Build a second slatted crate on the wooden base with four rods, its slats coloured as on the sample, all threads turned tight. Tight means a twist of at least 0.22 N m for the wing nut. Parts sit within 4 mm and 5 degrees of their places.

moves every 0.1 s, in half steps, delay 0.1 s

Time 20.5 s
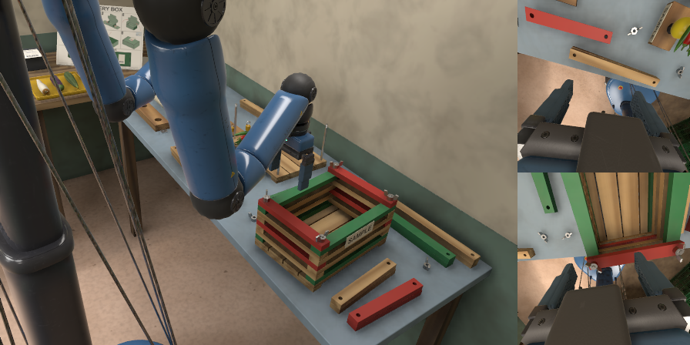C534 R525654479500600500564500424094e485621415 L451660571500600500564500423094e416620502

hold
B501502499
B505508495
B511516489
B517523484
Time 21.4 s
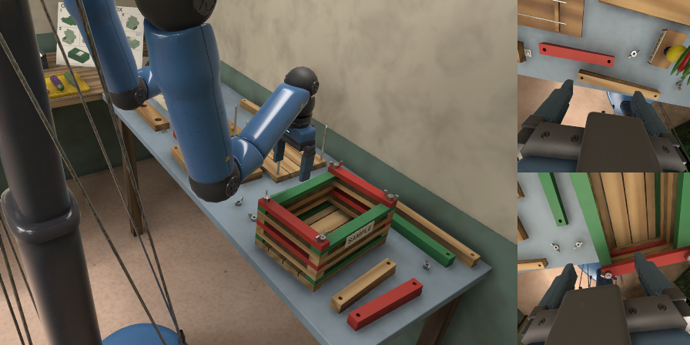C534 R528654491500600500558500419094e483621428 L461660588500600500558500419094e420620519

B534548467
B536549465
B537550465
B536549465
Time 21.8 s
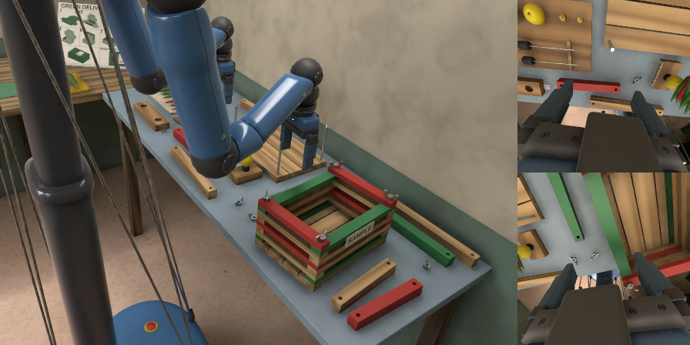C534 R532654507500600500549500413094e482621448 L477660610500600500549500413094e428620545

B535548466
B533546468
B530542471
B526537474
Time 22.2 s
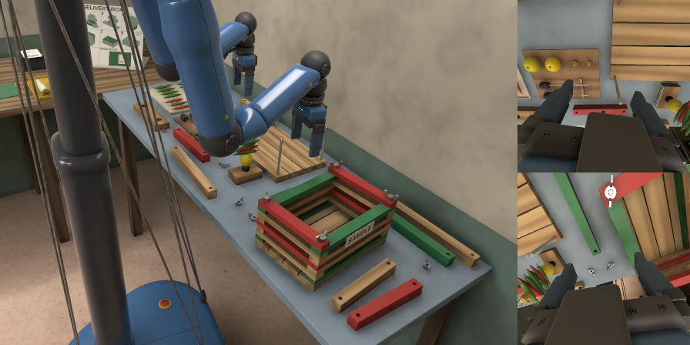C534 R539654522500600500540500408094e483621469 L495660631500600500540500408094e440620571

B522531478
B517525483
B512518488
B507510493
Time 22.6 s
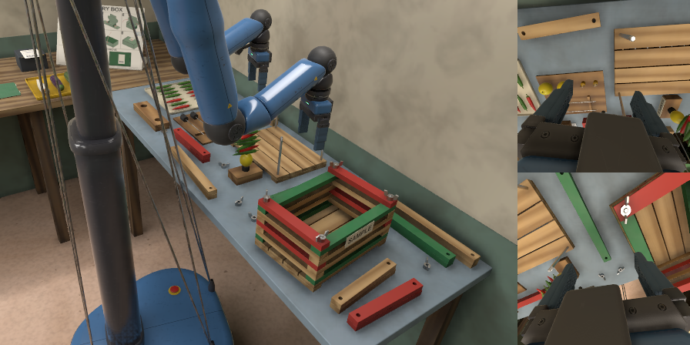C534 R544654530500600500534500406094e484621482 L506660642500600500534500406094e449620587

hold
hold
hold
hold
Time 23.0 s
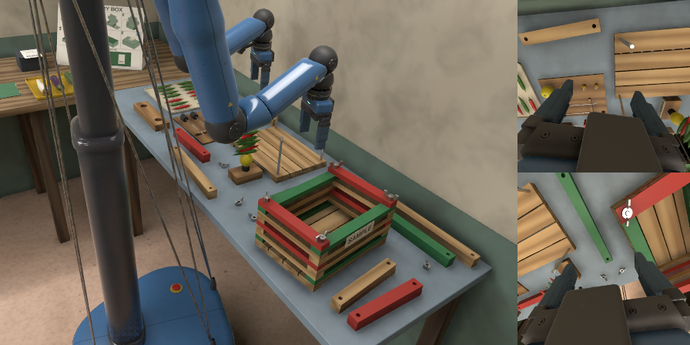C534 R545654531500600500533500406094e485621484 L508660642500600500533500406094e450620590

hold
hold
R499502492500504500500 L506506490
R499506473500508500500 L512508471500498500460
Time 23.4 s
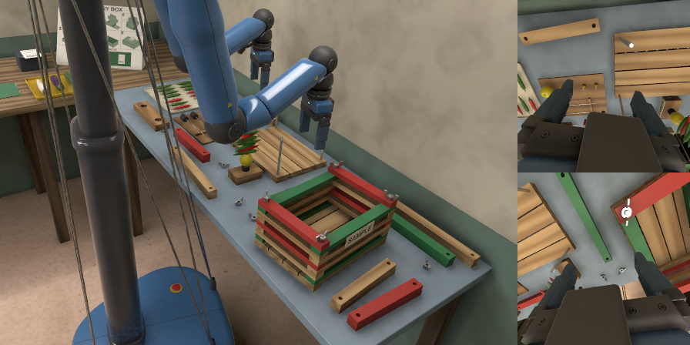C534 R545654531500600500533500406094e485621484 L508660642500600500533500406094e450620590

R499510449500512500500 L520514446500496500460
R498516429500518500500 L529522424500494500460
R498520414500524500500 L536530404500492500500
R499522406500526500500 L543534395500492500460
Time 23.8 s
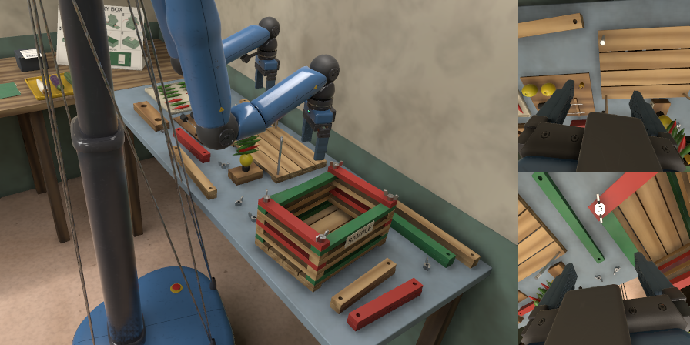C534 R545657518500600500522500402094e481622479 L513665629499600500537500407083e449621585

R501520413500524500500 L545536393498492499466
R500518426500522500500 L545536393498492499500
R499514449498516499500 L543536392498492499500
R499508467498508499500 L545536390498492499500
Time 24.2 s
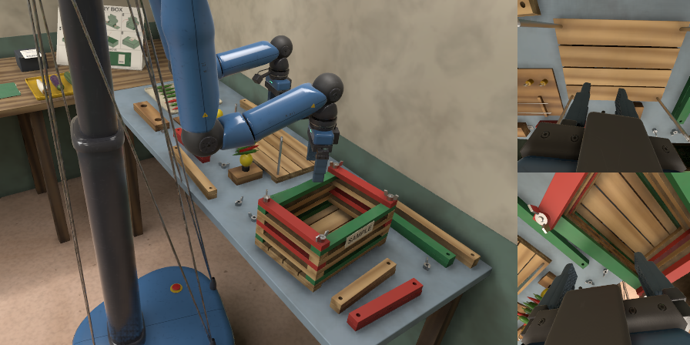C534 R545661500500600501504501400094e473623473 L524673605499600500543501409042e448622579

R500502484 L545536390498492499500
L546536392500492500500
R500500500 L546534392500492500500
L546534392498492499500
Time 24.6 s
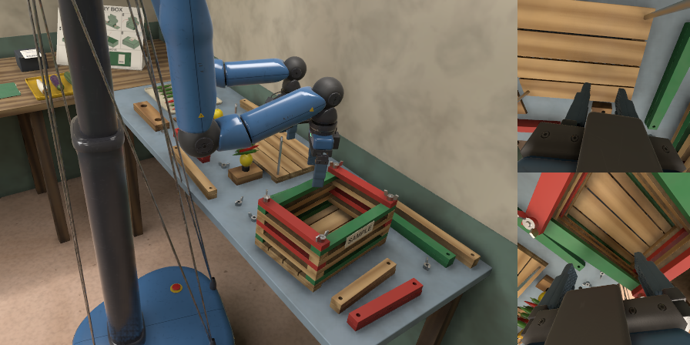C534 R545662497501600500502500400094e471623472 L533681581499600501548501412042e453621575

L546536392498492499500
L546536392498492499500
L544534398498492499500
L539534409498492499500
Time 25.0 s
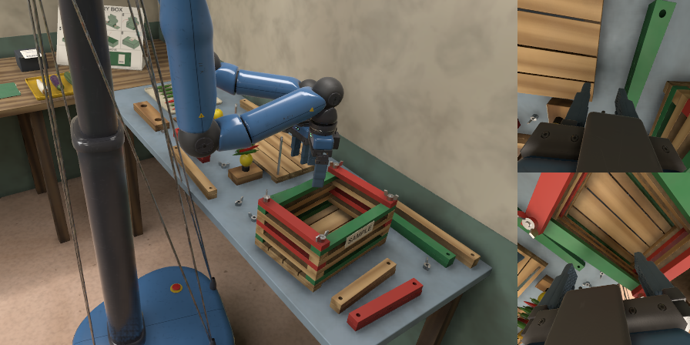C534 R545662497500600500502500400094e471623472 L544689557500600501553501415042e464617568

L529532430498494499500
L519528453
L511518478
L504510495
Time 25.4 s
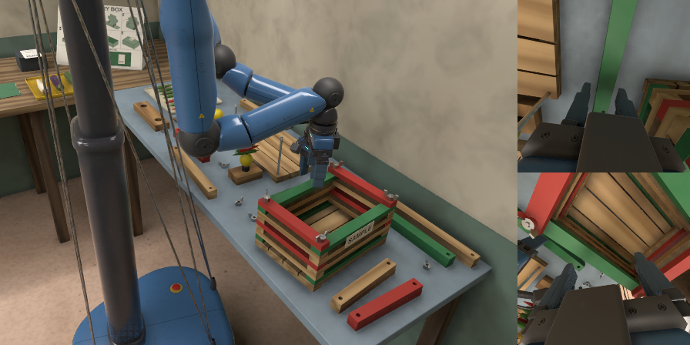C534 R545662497500600500502500400094e471623472 L549696543500600501556501417042e476611561

L500506500
hold
hold
hold
hold
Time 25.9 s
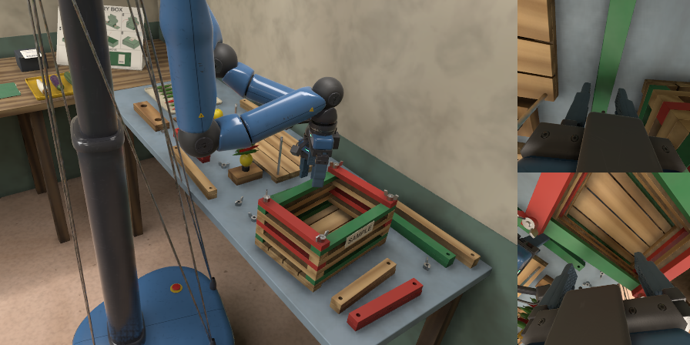C534 R545662497500600500502500400094e471623472 L549697543500600500556500417042e477610561

hold
L500498500
R498498499
hold
L500500497
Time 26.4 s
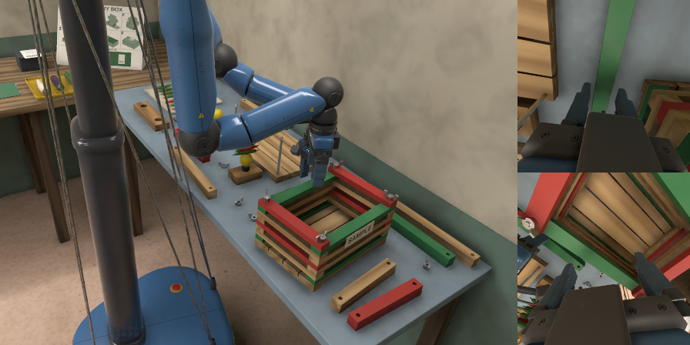C534 R545662497500600500502500400094e471623472 L549697543500600500556500417042e477610561

hold
hold
R500500500 L500506500
L499512502
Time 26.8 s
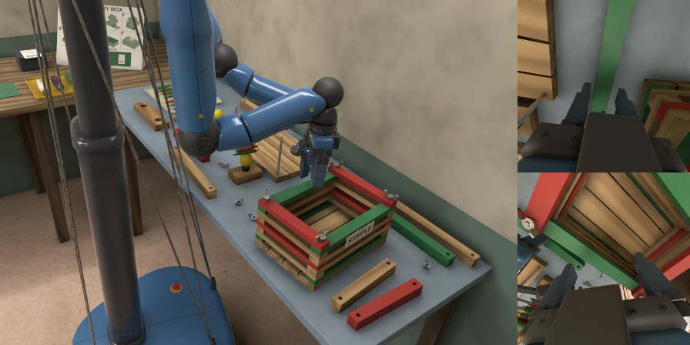C534 R545662497500600500502500400094e471623472 L549697542500600500556500417042e477610561

L500522503500498500500
L502528501
L501524498
L500516500500500500460
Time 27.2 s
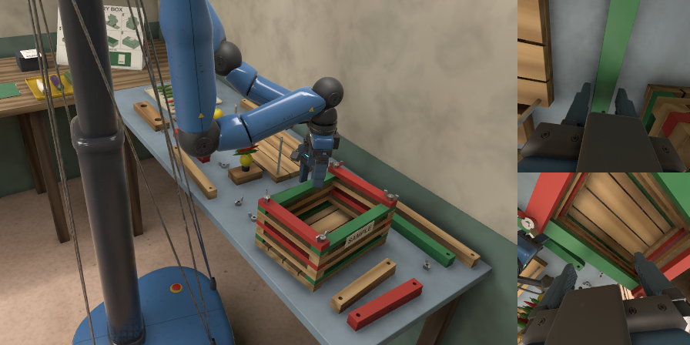C534 R545662497500600500502500400094e471623472 L550703543500600500557500418042e480608560

L500508500500500500460
L500504500500500500460
hold
L500500500500500500467
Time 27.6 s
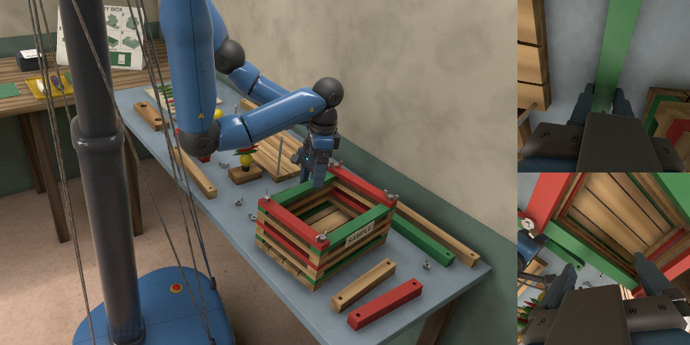C534 R545662497500600500502500400094e471623472 L550705543500600500557500418030e482607560

hold
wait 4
L500490500
L499478502
L499460502500502500500
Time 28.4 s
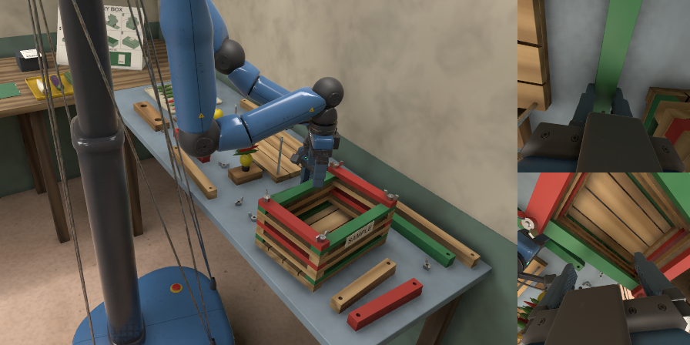C534 R545662497500600500502500400094e471623472 L550704543500600500557500418029e482607560

L500440503
L498420509500506500500
L497406519500512500500
L499394528500518500500
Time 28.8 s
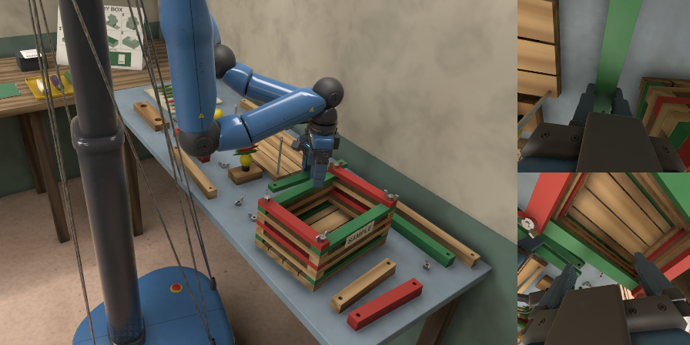C534 R545662497500600500502500400094e471623472 L550691544500600500555500416029e474612562

R500500503 L500388537502522501500
R501498514500496500500 L498392546502528501500
R501498530500488500460 L497400556500534503500
R501496557499478502460 L497424571500546503500
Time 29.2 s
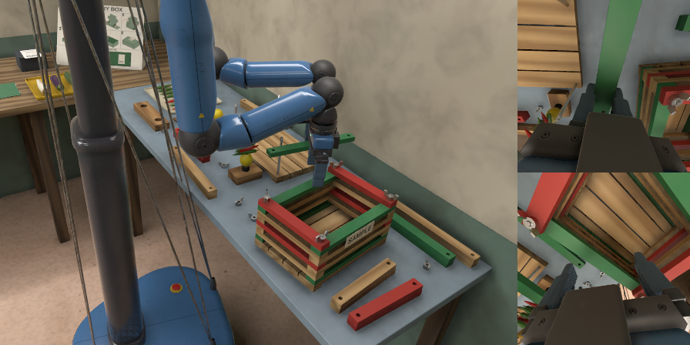C534 R545662498500600500503500400094e472623472 L549667551501600500540500408029e470614565

R502494584500468500460 L498448591500558500500
R503496606500458500500 L497476611500568500500
R504498617500454500460 L496496621502574501500
R504512609502458501474 L496510624503578500500
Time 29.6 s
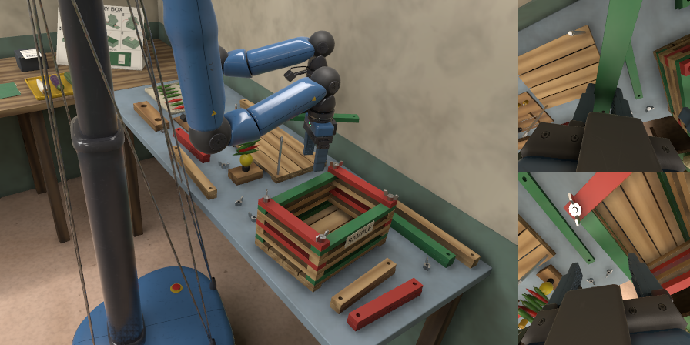C534 R545661515500600500527500404068e478623477 L548655571500600499498499400029e470615572

R501532591502464501500 L496518624501578498500
R501560567503474500500 L496522618500576500500
R500586543503482500500 L495524610503572500500
R500604521501490498500 L495526588503558500500
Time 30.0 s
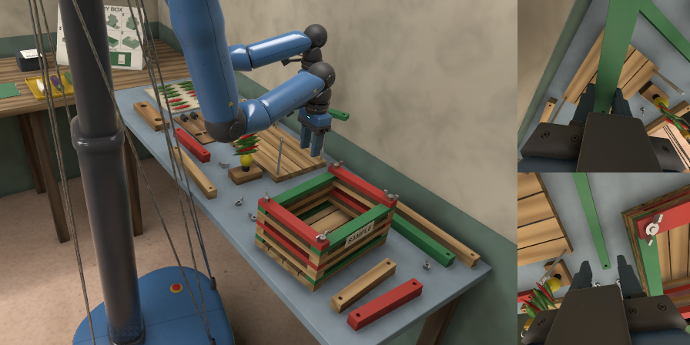C534 R545669536500600499552500415042e485620486 L547658598500600499442499418029e470614581

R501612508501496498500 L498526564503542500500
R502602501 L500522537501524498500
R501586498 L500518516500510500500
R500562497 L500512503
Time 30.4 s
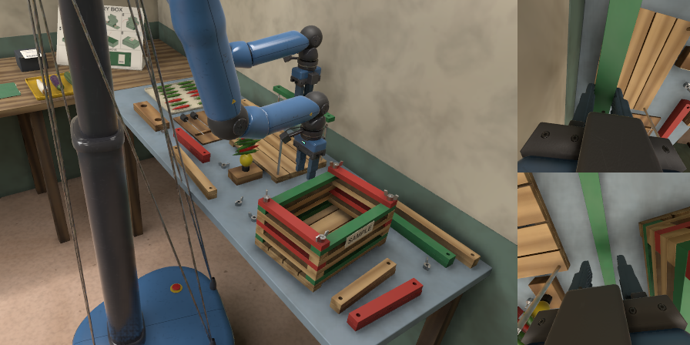C534 R545692540500600499557500418042e487620488 L546664613500600500418500442029e471613586

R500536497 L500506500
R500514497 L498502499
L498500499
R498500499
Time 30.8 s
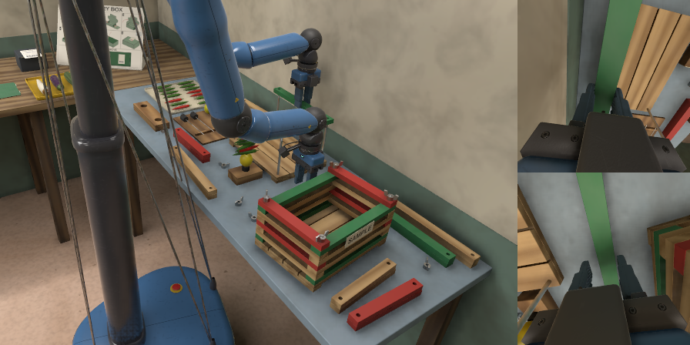C534 R546701540500600500556500417042e488619489 L546666614500600500418500443029e471613587

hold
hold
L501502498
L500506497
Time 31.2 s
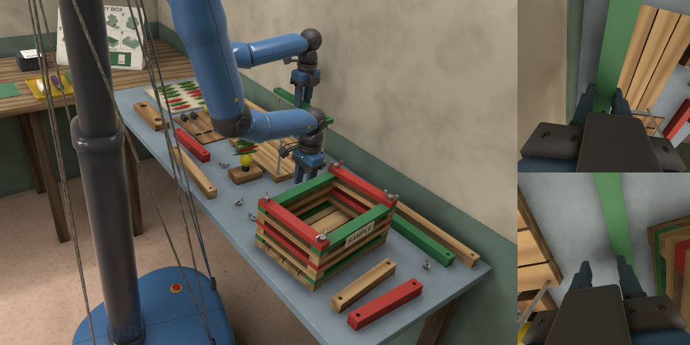C534 R545701540500600500556500417042e488619489 L546666614500600500418500443029e471613587

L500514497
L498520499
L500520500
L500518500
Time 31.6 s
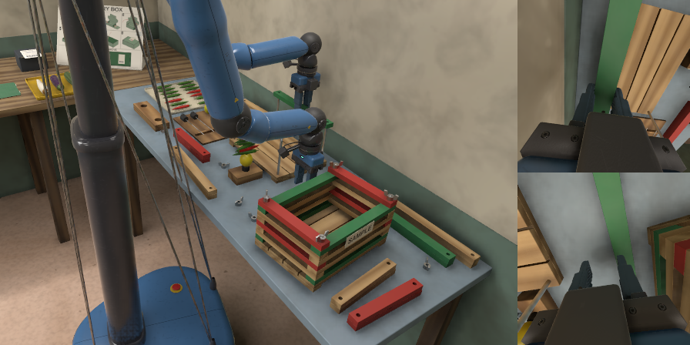C534 R545701539500600500556500417042e488619489 L546670613500600500418500443029e471613587

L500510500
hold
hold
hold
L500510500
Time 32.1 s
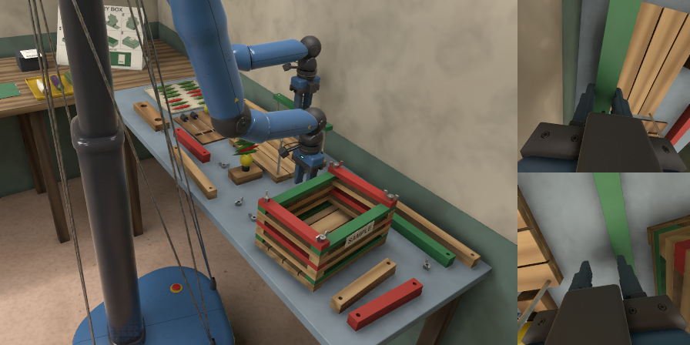C534 R545701539500600500556500417042e488619489 L546672613500600500418500443029e471613587

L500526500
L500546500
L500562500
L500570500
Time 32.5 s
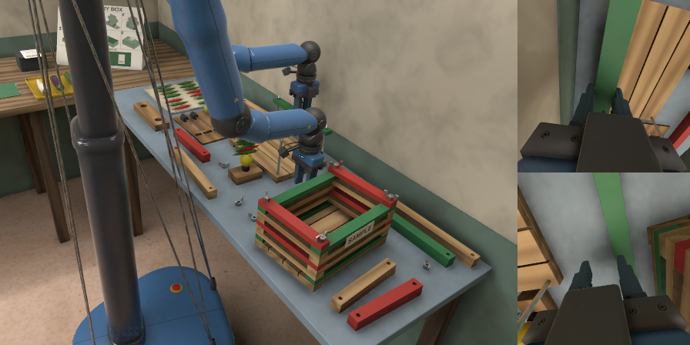C534 R545701539500600500556500417042e488619489 L546678613500600500418500443029e472613587

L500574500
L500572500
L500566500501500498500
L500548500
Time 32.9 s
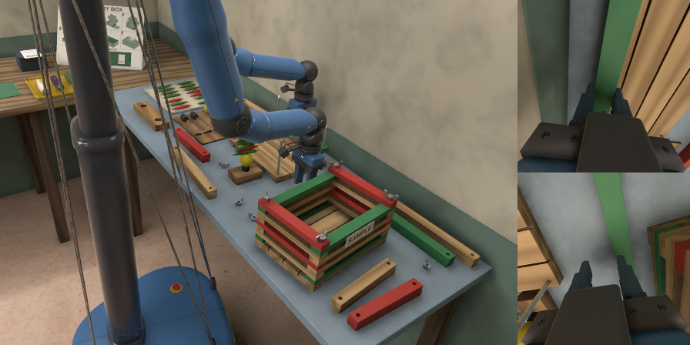C534 R545701539500600500556500417042e488619489 L546695613499600500418499443029e475611588

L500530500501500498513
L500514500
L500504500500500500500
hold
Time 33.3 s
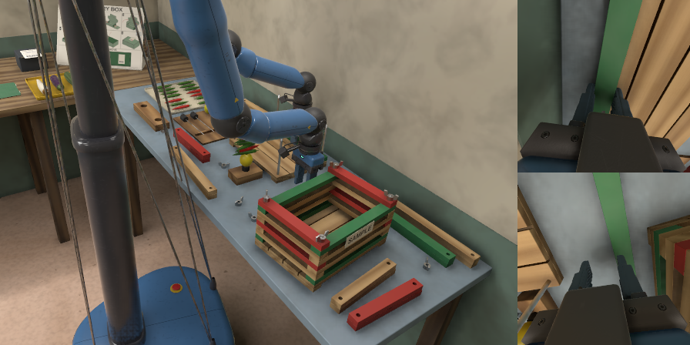C534 R545701539500600500556500417042e488619489 L547703613500600501418501443029e479608589

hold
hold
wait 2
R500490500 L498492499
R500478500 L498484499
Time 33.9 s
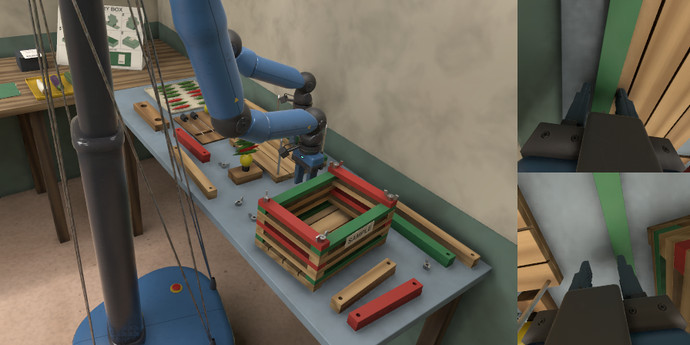C534 R545701539500600500556500417042e488619489 L547703613500600501418500443042e479608589

R506458500500498500500 L497470500
R514438502 L494454498
R523418504500496500500 L485434495
R532406506499494502500 L474420491
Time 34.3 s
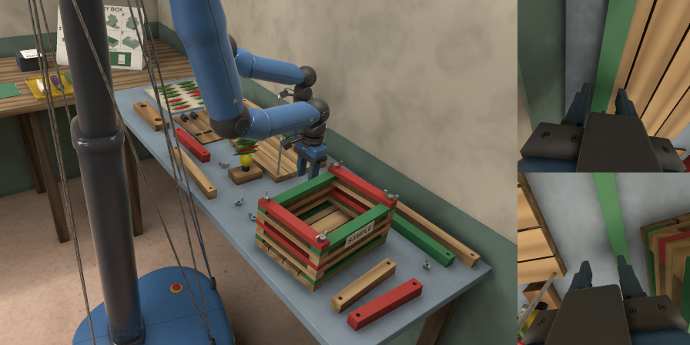C534 R547692540500600500557500418042e487619488 L546696613500600501418501443042e475611588

R540400508499494502500 L461408484
R545406510500494500500 L452400482
R545436510500494500500 L450406481
R543474508500494500500 L456420483
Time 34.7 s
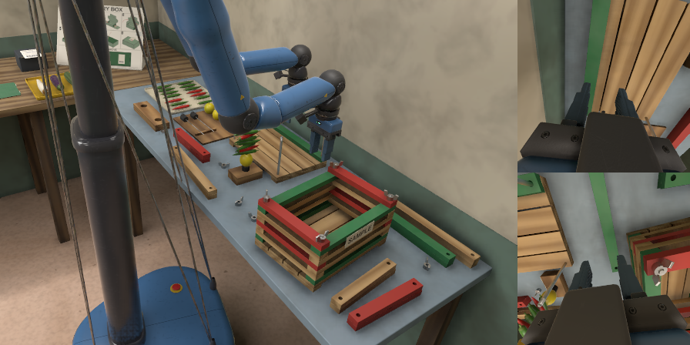C534 R556671542500600500561500421042e493617492 L538676610501600501418501443042e462617583

R534524506500494500500 L468442488
R524566505 L480464493
R513594503 L491484498
R504604501
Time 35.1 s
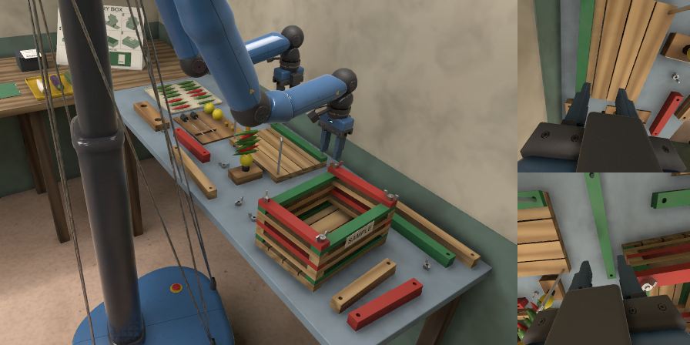C534 R563675543499600500564500423042e500614495 L531662607501600501418501443042e456619581

R498600499
R497586500
R497562500
R498538499
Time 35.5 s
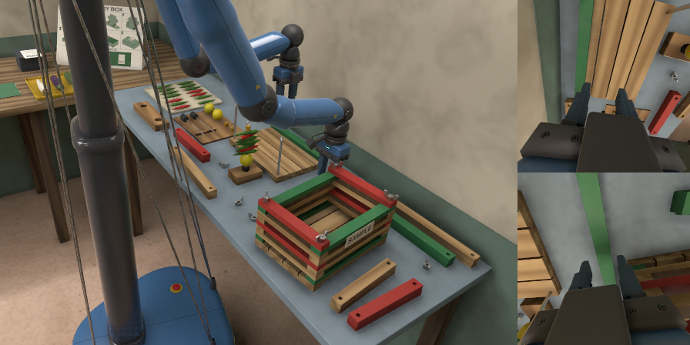C534 R564696543499600500564500423042e504611498 L531662607500600501418501443042e457619581

R500516500
hold
hold
hold
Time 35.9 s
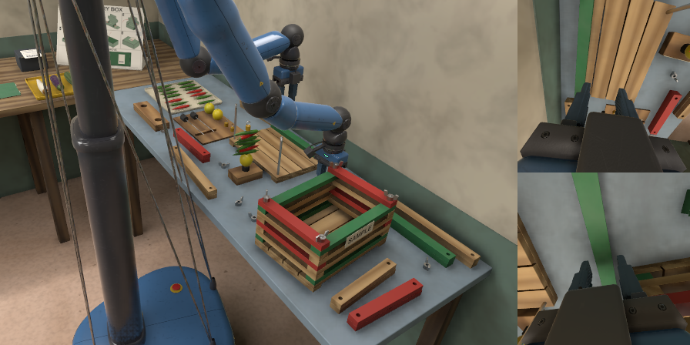C534 R564701543500600500564500423042e505610499 L531662607500600501418500443042e457619581

R500506500
R500514500
R500522500
R498528499
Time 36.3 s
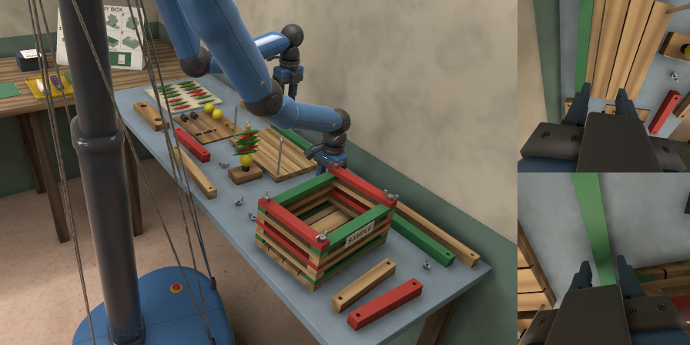C534 R564703543500600500564500423042e506609500 L531662607500600501418500443042e457619581

R498526499
R500516500500498500460
R499508502500498500460
R500504500500500500460
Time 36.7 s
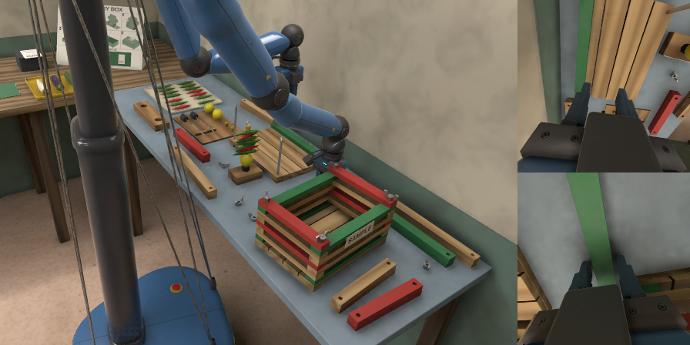C534 R564708543500600500564500423042e510606503 L531662607500600501418500443042e457619581

hold
R500500500
hold
hold
hold
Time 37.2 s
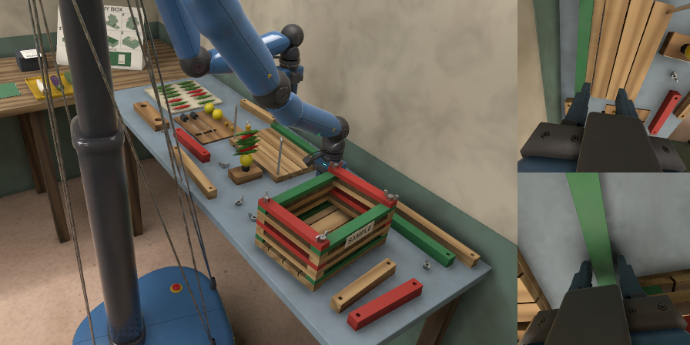C534 R564709543500600500564500423042e511605503 L531662607500600501418500443042e457619581

R500498500500500500470
hold
hold
hold
R500486500 L497500513
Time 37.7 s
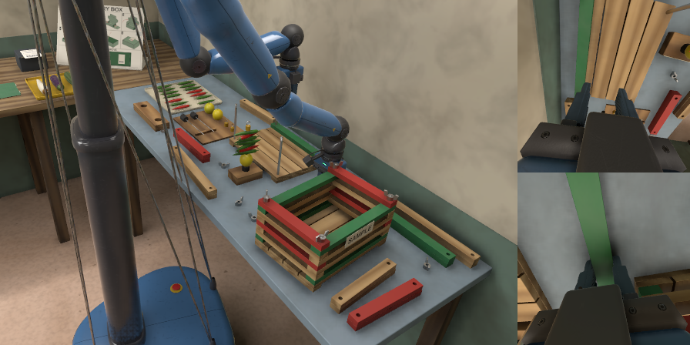C534 R564709543500600500564500423029e511605503 L531662607500600501418500443042e457619581

R500466500 L491500529501500498504
R498440499 L483500554501498496500
R497414500 L476502580502498494500
R497392500 L470504599504496495500
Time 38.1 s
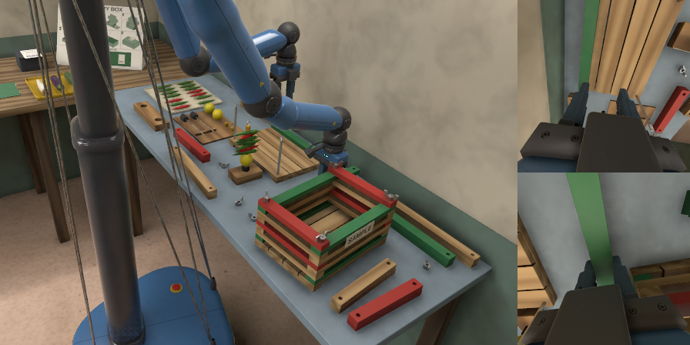C534 R564699543500600500564500423029e505610499 L528662617502600501418503442046e456619583

R499378502 L468506610505496494500
R496378505499496502500 L468516613505496494500
R489386509499492502500 L473526611505496494500
R472406523500478500500 L472540606505496494500
